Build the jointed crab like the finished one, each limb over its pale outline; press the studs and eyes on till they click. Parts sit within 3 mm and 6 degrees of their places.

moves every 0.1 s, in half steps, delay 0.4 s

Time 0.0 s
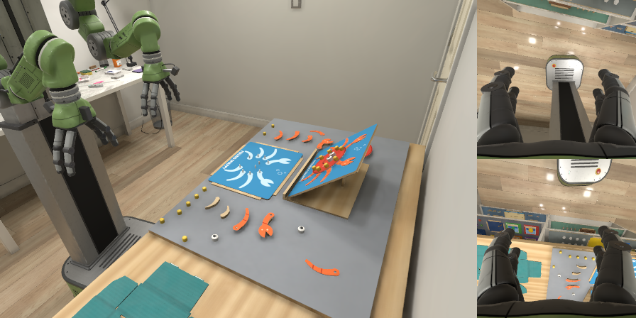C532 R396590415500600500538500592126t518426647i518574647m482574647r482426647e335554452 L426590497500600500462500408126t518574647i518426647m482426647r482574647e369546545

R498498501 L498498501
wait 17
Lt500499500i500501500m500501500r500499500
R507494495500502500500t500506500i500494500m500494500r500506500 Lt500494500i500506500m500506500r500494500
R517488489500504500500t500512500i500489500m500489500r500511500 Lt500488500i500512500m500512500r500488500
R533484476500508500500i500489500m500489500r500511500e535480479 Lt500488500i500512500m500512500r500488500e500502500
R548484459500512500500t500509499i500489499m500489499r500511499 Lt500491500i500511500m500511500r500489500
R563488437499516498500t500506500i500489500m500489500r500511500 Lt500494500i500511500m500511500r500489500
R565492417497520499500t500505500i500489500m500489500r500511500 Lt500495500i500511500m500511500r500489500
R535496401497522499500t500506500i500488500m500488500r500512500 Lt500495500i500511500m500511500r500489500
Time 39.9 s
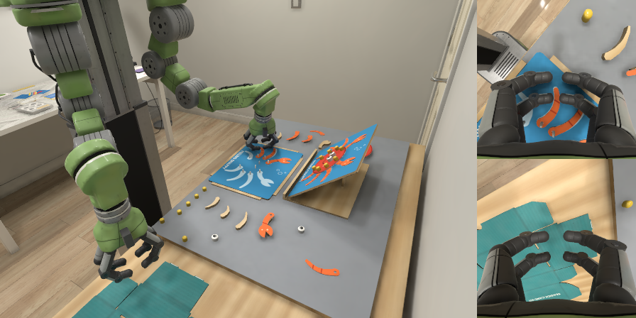C532 R436624354500600500579500561019t518482631i518518631m482518631r482482631e401588417 L512638498495594534599500516014t518516631i518485631m482487629r482513629e450588517

Re500502500 L499488503e502480499
L502480504501496502500m500498502
L506472504500488500500m500501500r500499500
L511476506500474500500m500503499r500497499
L518482508500462500500
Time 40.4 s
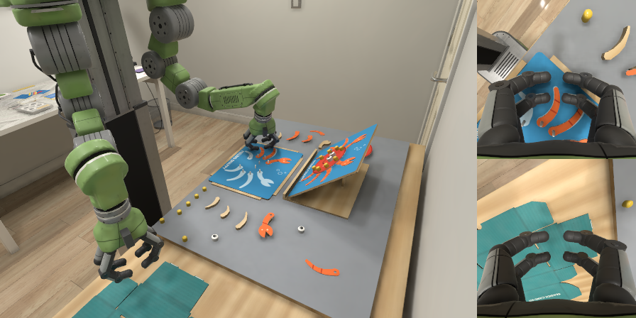C532 R436625354500600500579500561019t518482631i518518631m482518631r482482631e401589417 L512637498494594534599500516016t518516631i518484631m482481631r482518631e450586517

L526490511500448500500
L532496515500436500500
L535498516500430500500
L535498516500428500500
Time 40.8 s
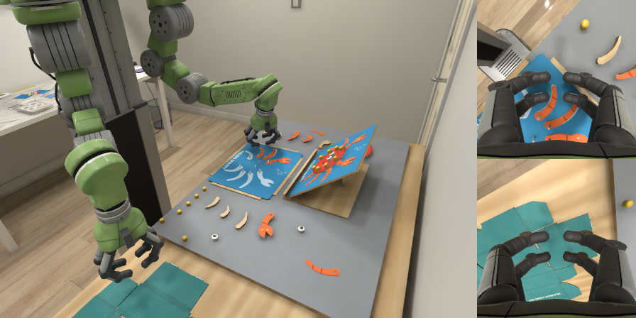C532 R436624353500600500579500561019t518482631i518518631m482518631r482482631e401589417 L513632499489594533595500530016t518516631i518484631m482482631r482517631e454581516

L535500516501428497500
L533500517501428497500
L533498517499430498500
L535498516500430500500
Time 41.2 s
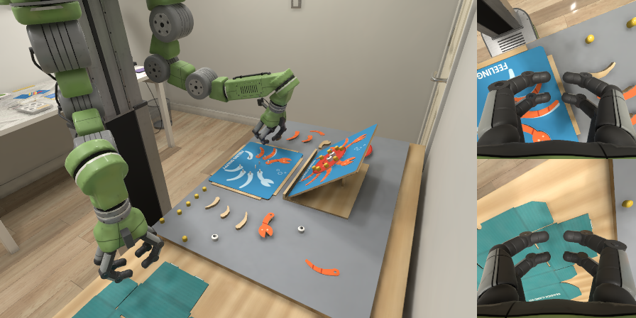C532 R436625354500600500579500561019t518482631i518518631m482518631r482482631e401589417 L521632502473594523566501575016t518516631i518484631m482484631r482516631e465576514

L534498514500428500500
L534498514499428498500
L535498516501428497500
L533498517502428499500e518514518
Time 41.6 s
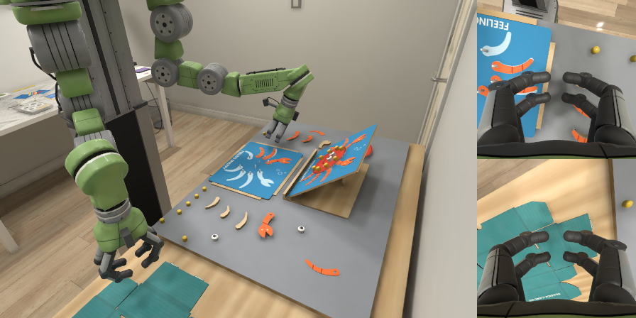C532 R436624354500600500579500561019t518482631i518518631m482518631r482482631e401589417 L527632504466594509526500597016t518516631i518484631m482484631r482516631e475574516

L532500515499430498500e513512521
L532500515499430498500e508510519
L527498513502438499500e504508516
L522498511502452499500e503506512
